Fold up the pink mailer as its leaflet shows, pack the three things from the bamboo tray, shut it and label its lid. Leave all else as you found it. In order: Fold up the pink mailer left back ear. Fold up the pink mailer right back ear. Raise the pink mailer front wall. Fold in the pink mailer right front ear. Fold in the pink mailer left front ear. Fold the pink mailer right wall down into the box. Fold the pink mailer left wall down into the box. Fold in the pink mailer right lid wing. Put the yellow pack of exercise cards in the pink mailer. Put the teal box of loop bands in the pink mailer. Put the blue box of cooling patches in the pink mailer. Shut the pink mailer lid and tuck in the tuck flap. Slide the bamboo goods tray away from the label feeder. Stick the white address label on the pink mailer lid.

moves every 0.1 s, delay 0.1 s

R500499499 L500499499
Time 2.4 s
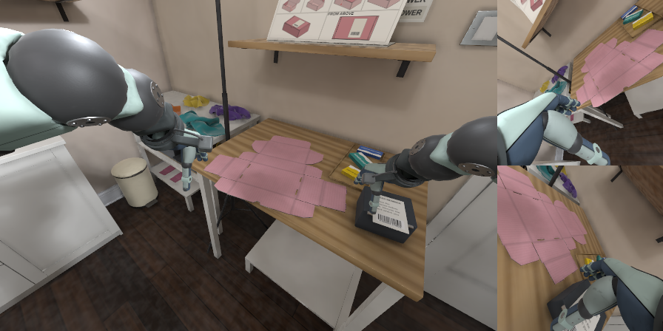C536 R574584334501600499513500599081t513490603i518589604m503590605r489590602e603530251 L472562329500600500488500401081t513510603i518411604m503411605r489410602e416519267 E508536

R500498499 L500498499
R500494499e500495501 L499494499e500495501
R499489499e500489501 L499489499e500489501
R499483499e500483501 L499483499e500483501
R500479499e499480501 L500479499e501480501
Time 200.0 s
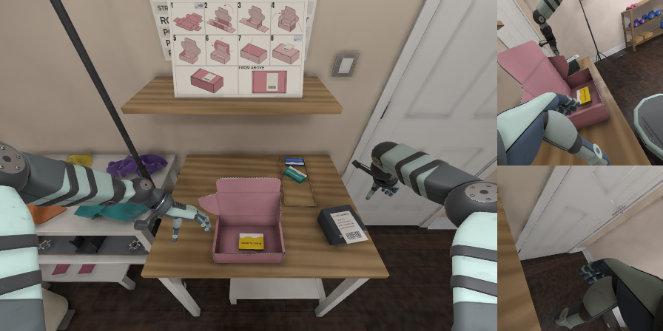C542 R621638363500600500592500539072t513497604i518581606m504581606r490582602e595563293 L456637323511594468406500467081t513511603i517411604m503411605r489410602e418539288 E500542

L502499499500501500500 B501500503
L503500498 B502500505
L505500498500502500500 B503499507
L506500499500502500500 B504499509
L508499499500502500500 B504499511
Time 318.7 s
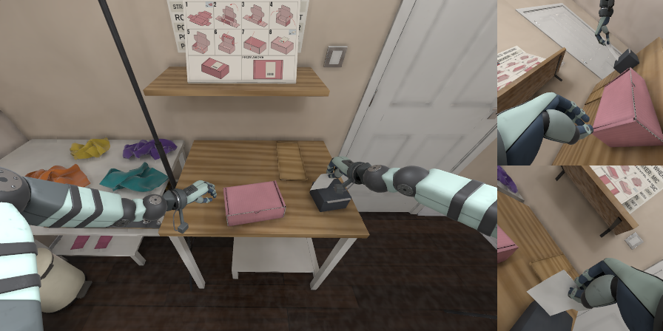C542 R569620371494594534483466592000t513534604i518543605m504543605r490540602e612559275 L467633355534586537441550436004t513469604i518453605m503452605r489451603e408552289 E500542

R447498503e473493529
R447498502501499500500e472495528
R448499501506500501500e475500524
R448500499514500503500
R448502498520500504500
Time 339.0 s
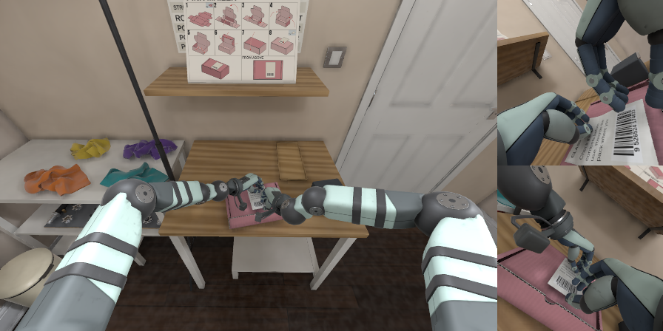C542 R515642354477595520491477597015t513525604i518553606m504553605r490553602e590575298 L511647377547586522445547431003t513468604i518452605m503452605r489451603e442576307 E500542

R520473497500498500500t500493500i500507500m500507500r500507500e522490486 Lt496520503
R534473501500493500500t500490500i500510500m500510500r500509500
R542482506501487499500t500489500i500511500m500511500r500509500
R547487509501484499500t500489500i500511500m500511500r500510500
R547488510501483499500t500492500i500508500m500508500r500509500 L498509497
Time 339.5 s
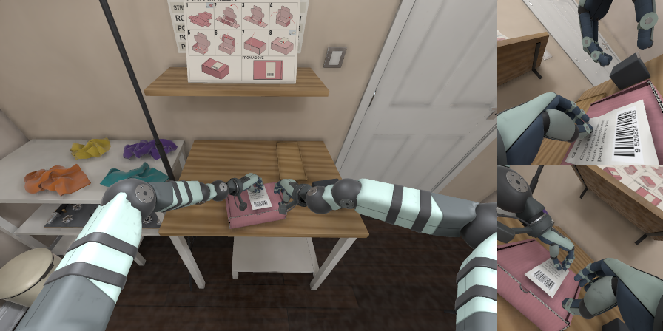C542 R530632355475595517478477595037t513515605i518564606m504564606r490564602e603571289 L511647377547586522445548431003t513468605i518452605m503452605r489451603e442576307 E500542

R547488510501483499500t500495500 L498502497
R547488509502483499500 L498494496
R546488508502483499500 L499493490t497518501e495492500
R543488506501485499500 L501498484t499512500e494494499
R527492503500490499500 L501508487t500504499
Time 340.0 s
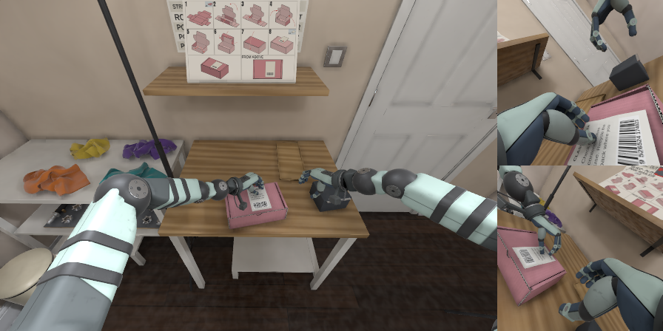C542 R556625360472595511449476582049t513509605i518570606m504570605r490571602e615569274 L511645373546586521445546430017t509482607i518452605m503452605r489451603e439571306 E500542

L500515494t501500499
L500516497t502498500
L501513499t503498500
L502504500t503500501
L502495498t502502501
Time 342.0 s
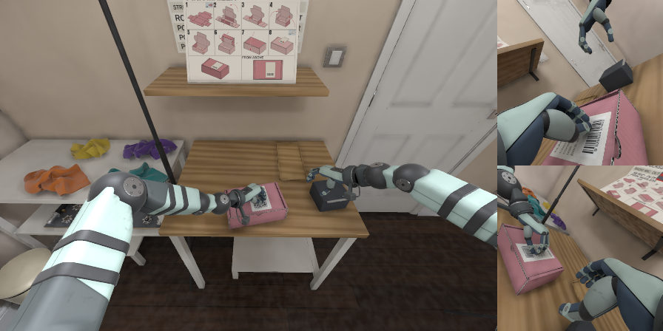C542 R559625360472596509446476581049t513509605i518570606m504570605r490571602e615569274 L513649364546586521445546430000t514464603i518452605m503452605r489451603e439570306 E500542

L500489498t498506501
L501489492t498506501
L501495486t499502500
L501507487t500499500
L500514494
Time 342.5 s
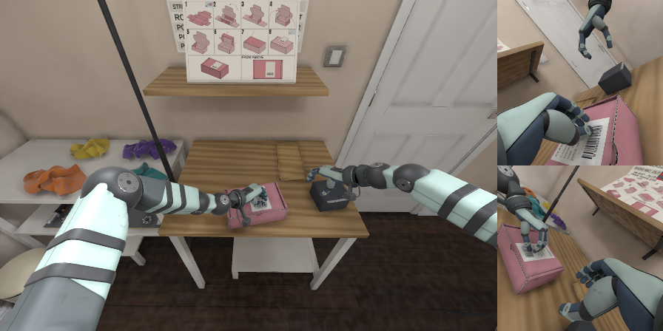C542 R559625360472596509446476581049t513509605i518570606m504570605r490571602e615569274 L514646361546586521445546430005t512470604i518452605m503452605r489451603e438567305 E500542

L499512499
L499505500t500502501
L499496500t499505502
L500489498t498507502e496494499
L501489493t498506501
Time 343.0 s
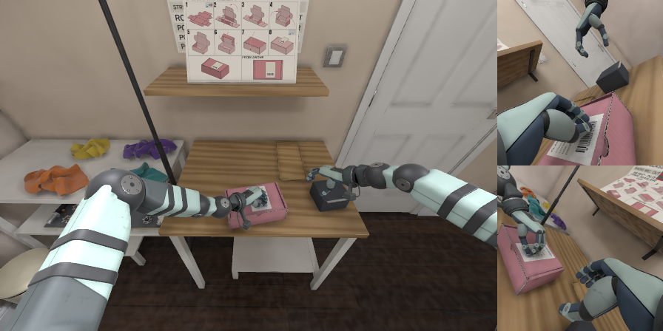C542 R559625360472596509446476581049t513509605i518570606m504570605r490571602e615569274 L514647360546586520445546430003t513468604i518452605m503452605r489451603e438568305 E500542

L501495487t499502500
L501506489t500499500
L500514495
L499512499
hold
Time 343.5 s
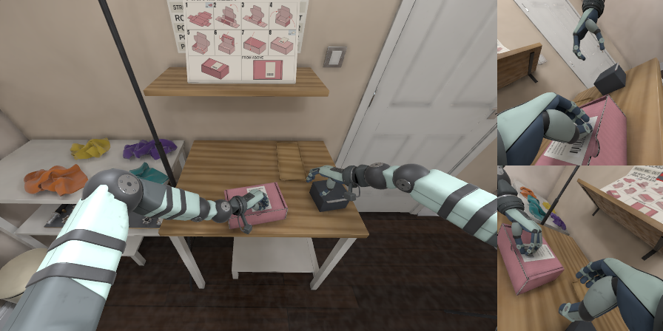C542 R559625360472596509446476581049t513509605i518570606m504570605r490571602e615569274 L515649357546586521445546430000t513465603i518452605m503452605r489451603e438569306 E500542

Lt499505501
Lt499507501
Lt498508502
Lt498509502
L499502499t498509503
L499496499t497510503
L501489500t497511503
L510490502499501504500
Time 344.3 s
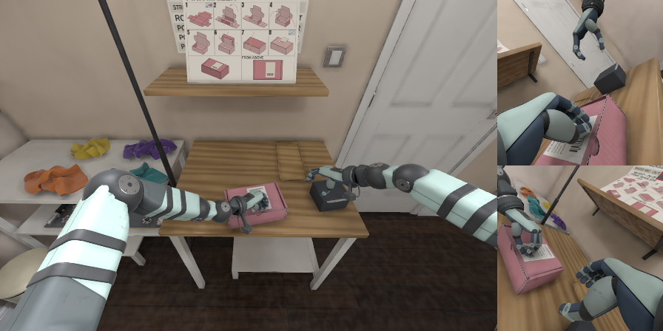C542 R559625360472596509446476581049t513509605i518570606m504570605r490571602e615569274 L514648357546586521445546430002t513467604i518452605m503452605r489451603e438568305 E500542

L520495504499501507500t500502500
L517505503499501505500t501496499
L507513501t501494499
L499512500
L497507499
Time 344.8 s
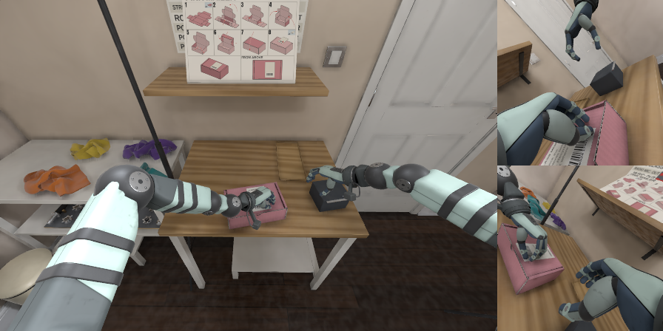C542 R559625360472595509446476581049t513509605i518570606m504570605r490571602e614569274 L520648359541589519441542430004t512469604i518452605m503452605r489451603e444566306 E500542

L498497500
L499490503t499506502
L496488516t499506501
L493494528t500502500
L493505522
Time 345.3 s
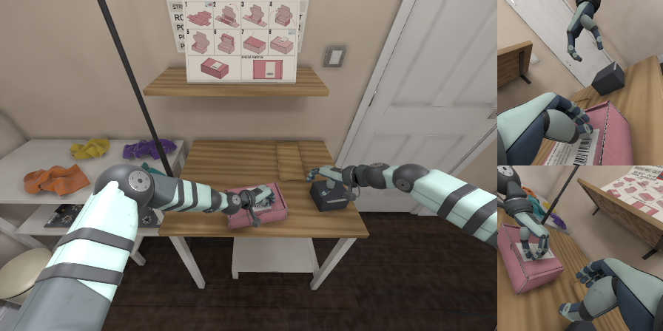C542 R559625360472596509446476581049t513509605i518570606m504570605r490571602e615569274 L519646363541589519441541430005t513470605i518452605m503452605r489451603e444566305 E500542

L497514509t500499500
L499511500
L499505498
L499497499t499505502
L499489502t499507502
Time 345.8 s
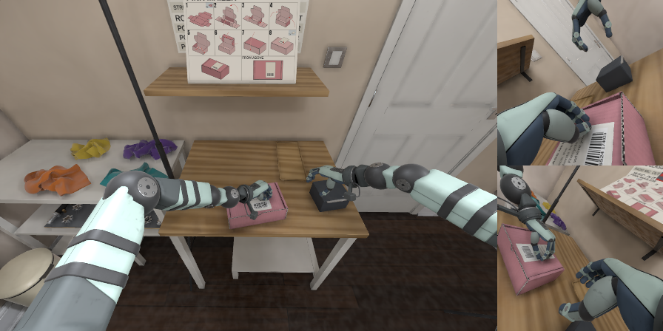C542 R559625360472596510446476581049t513509605i518570606m504570605r490571602e615569274 L519649368541589519441542431000t514464603i518452605m503452605r489451603e446570307 E500542

L496488516t499507502
L493493528t499502500
L494506521
L498513508t500498499
L500511500
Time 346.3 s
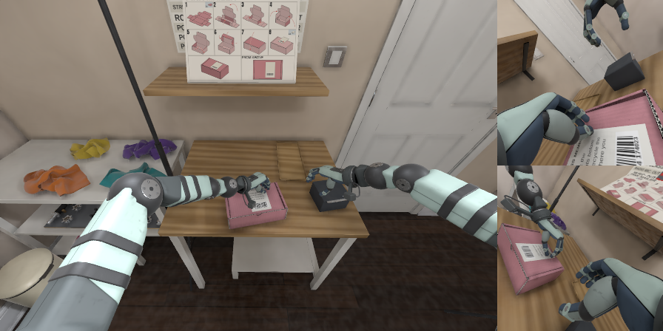C542 R559625360472596509446476581049t513509605i518570606m504570605r490571602e615569274 L517647376541589518441541430004t512469604i518452605m503452605r489451603e447574306 E500542

L499506498t500502501
L499497498
L497489499t500506502
L487489497t500506502
L475493494t500502500e479492498
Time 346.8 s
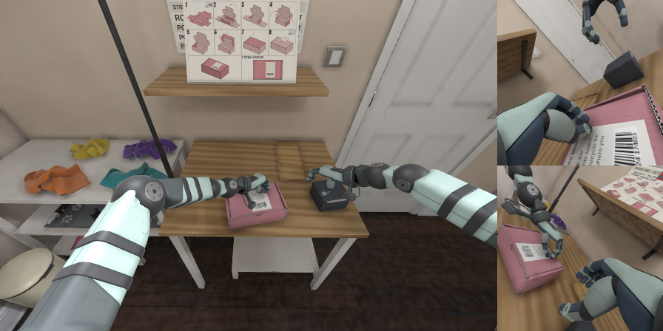C542 R559625360472596509446476581049t513509605i518570606m504570605r490571602e615569274 L517647376541590518441541430003t513468604i518452605m503452605r489451603e447573306 E500542

L469497492t500499500e475496498
L470500493t500499500
L481507496500500500500
L493514498
L500512498
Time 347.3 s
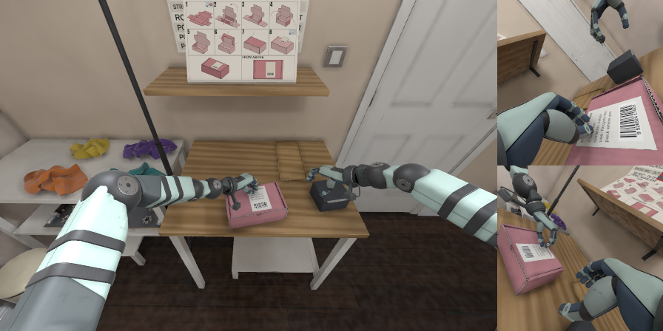C542 R559625360472596509446476581049t513509605i518570606m504570605r490571602e615569274 L504647374541589519441541430004t513469605i518452605m503452605r489451603e437571305 E500542

L500506498
L500498499
L500490496t499506501
L503490482t499506501
L505495469t500502500
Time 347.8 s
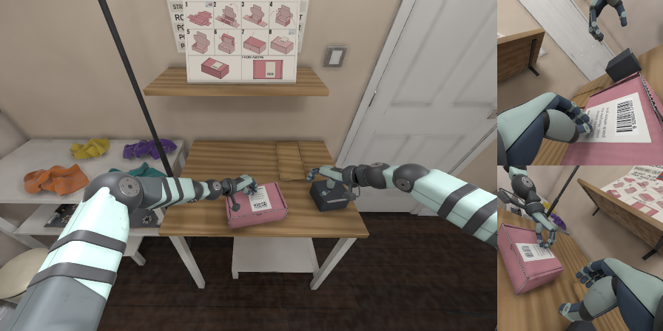C542 R559625360472596509446476581049t513509605i518570606m504570605r490571602e615569274 L504647373540590519441541430003t513468604i518452605m503452605r489451603e437569305 E500542

L504506474t500499500
L501514489
L499512499
L498506500
L499497500t499505501
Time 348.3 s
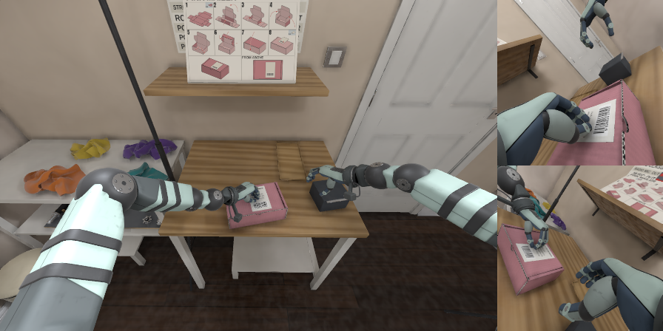C542 R559625360472596510446476581049t513509605i518570606m504570605r490571602e615569274 L506648365541589519442542430000t513465603i518452605m503452605r489451603e436567305 E500542

L499490497t499506502
L502490483t499506502
L505496469t500501500
L504506474t500499500
L501513489
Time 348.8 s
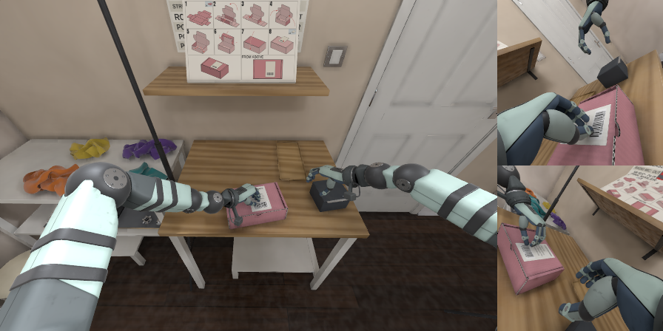C542 R559625360472596509446476581049t513509605i518570606m504570605r490571602e615569273 L507646357541589519441541430005t512470605i518452605m503452605r489451603e435563304 E500542

L499512498
hold
Lt499505501
L500505500
L500504500t498509501i500498500m500498500r500498500
L500497500t498515502i500494500m500495500r500495500
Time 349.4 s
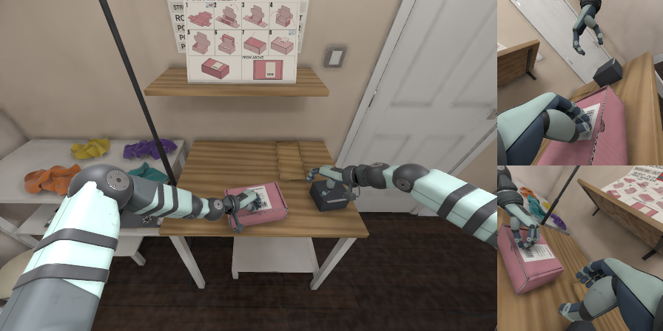C542 R559625361472596509446476581049t513509605i518570606m504570605r490571602e615569274 L508649357541589519442542430000t514464603i518452605m503452605r489451603e435565305 E500542

L498488499t498521502i500491500m500491500r500493499
L492476497t498524501i500489500m500489500r500492499
L483467494t500518499i500489500m500489500r500491500
L472470489t501507499i500490500m500491500r500490500e473476487
L463479485t501500500r500492500
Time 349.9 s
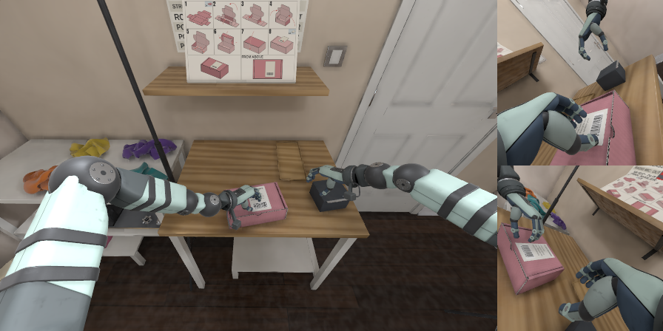C542 R559625360472596509446476581049t513509605i518570606m504570605r490571602e615569273 L503639355540589519441541430038t512490604i518439605m503439605r489441602e428554300 E500542

L459485483m500497500r500495500
L459486483t500497500
L459485483t500498500
L459486483
L459486482
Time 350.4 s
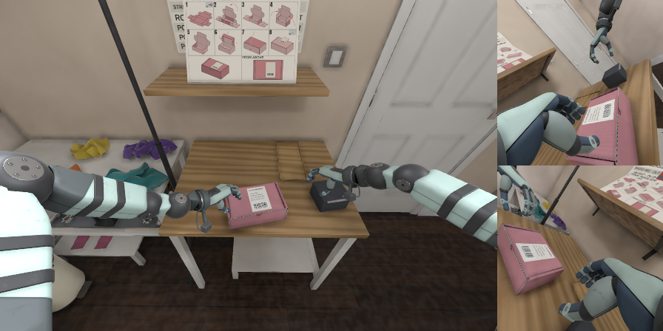C542 R559625360472596509446476581049t513509605i518570606m504570605r490571602e615569274 L482631346540589519442541430040t513487604i518434605m503435605r489434602e411547289 E500542

L462487483
L476491489
L491497496
hold
hold
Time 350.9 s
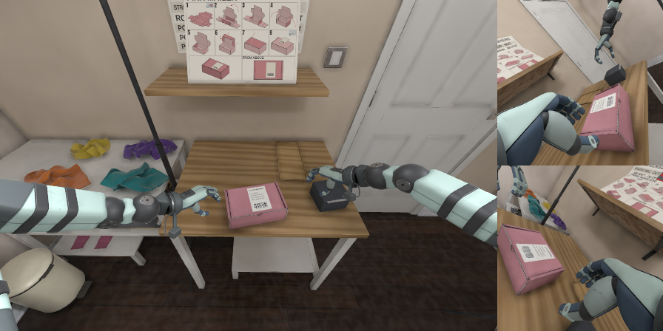C542 R559625360472596509446476581049t513509605i518570606m504570605r490571602e615569274 L470627341541589519441541430040t513487604i518434605m503434605r489434602e403544282 E500542

hold
hold
hold
hold
hold
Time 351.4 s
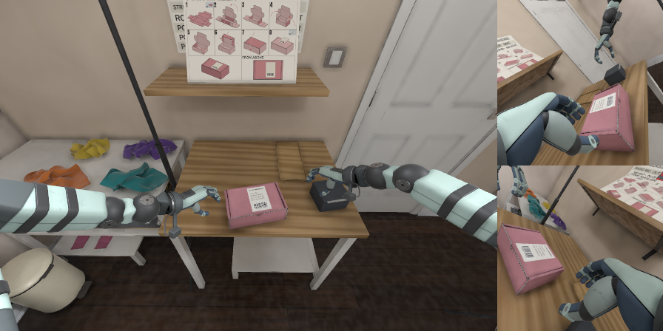C542 R559625360472596509446476581049t513509605i518570606m504570605r490571602e615569274 L470627341540590519441541430040t513487604i518434605m503434605r489434602e403544282 E500542

hold
hold
hold
hold
hold
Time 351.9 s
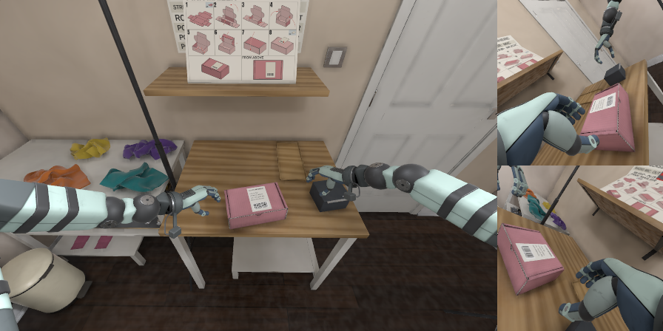C542 R559625360472596509446476581049t513509605i518570606m504570605r490571602e615569274 L470627341540590519441541430040t513487604i518434605m503434605r489434602e403544282 E500542

hold
hold
hold
hold
hold
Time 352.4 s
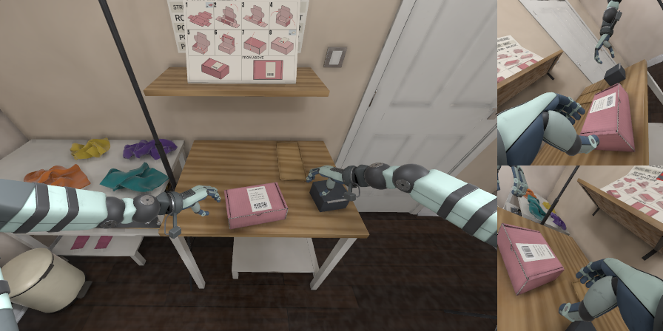C542 R559625360472596509446476581049t513509605i518570606m504570605r490571602e615569274 L470627341540590519441541430040t513487604i518434605m503434605r489434602e403544282 E500542

done
